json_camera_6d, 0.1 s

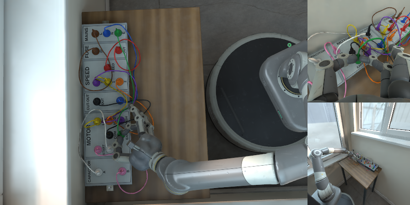R -107 105 1283, -65 -38 66, 58 -81 10, 4, tips 0 -16 158, 30 93 177, 0 11 161, -30 93 177. Base. Camera 1373, -1 -12 -99
{"arm": {"position": [-0.107, 0.105, 1.283], "rotation": [-0.500, -0.444, -0.743, 0.576, -0.812, 0.098], "gripper": 0.004, "thumb": [0.000, -0.016, 0.158], "index": [0.030, 0.093, 0.177], "middle": [0.000, 0.011, 0.161], "ring": [-0.030, 0.093, 0.177]}, "base": [0.000, 0.000, 0.000]}

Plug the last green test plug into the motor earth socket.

{"arm": {"position": [-0.107, 0.105, 1.287], "rotation": [-0.501, -0.444, -0.743, 0.576, -0.812, 0.098], "gripper": 0.000, "thumb": [0.000, -0.007, 0.152], "index": [0.030, 0.093, 0.177], "middle": [0.000, -0.002, 0.153], "ring": [-0.030, 0.093, 0.177]}, "base": [0.000, 0.000, 0.000]}
